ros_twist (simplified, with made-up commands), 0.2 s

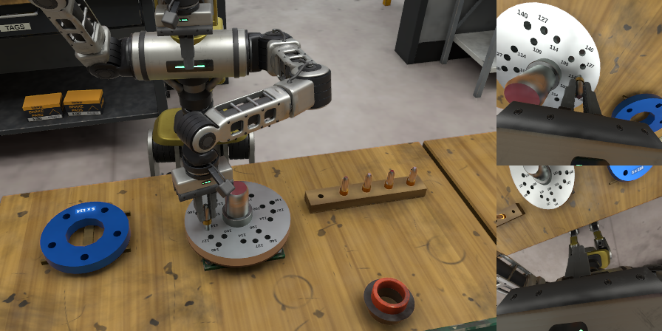R 277 13 332, 0 0 -100, 0 -100 0, 0. L 509 38 108, 0 0 -100, 34 -94 0, 14. Camera 1223 98 841, -76 3 -65, 5 100 -1

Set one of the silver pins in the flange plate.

right_twist: {linear: {x: 0.000, y: 0.000, z: 0.000}, angular: {x: 0.00, y: 0.00, z: 0.00}}
right_gripper: {position: 0.000}
left_twist: {linear: {x: -0.002, y: 0.001, z: -0.048}, angular: {x: 0.00, y: 0.00, z: 0.00}}
left_gripper: {position: 0.000}
